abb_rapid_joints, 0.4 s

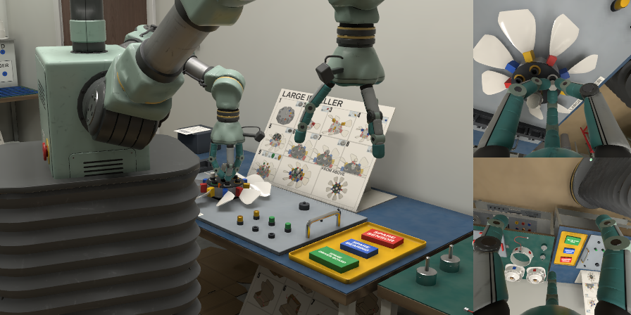R joints -17 133 25 111 -79 94 95, 389 -347 342, 0 0 -100, 0 100 0, 142, tips 0 -82 147, 71 41 147, -71 41 147. L joints 106 58 -122 119 -115 83 -66, 412 306 87, -2 1 -100, -18 -98 0, 9, tips 0 13 146, 10 -6 145, -11 -6 147. Torso joints 356. Base. Camera -135 -1200 584, 34 90 -27, 93 -36 0
T_ROB_R: MoveAbsJ [-16.7,132.5,24.8,111.1,-79.0,93.6,94.8], vmax, fine, tool0;
T_ROB_R: g_MoveTo 142.1;
T_ROB_R: Set_thumb [0.0,-81.8,146.7];
T_ROB_R: Set_index [70.7,40.8,146.7];
T_ROB_R: Set_middle [-70.7,40.8,146.7];
T_ROB_L: MoveAbsJ [105.7,57.9,-122.2,118.9,-115.2,83.2,-65.5], vmax, fine, tool0;
T_ROB_L: g_MoveTo 8.7;
T_ROB_L: Set_thumb [0.0,13.4,146.5];
T_ROB_L: Set_index [10.0,-5.7,145.5];
T_ROB_L: Set_middle [-10.8,-5.7,146.6];
Set_torso [355.7];
Set_base [0.0,0.0,0.0];

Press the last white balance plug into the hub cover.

T_ROB_L: MoveAbsJ [104.0,57.6,-122.4,118.4,-116.2,81.8,-64.7], vmax, fine, tool0;
T_ROB_L: g_MoveTo 0.0;
T_ROB_L: Set_thumb [0.0,3.2,141.6];
T_ROB_L: Set_index [1.4,-0.1,140.9];
T_ROB_L: Set_middle [-0.4,3.0,139.7];
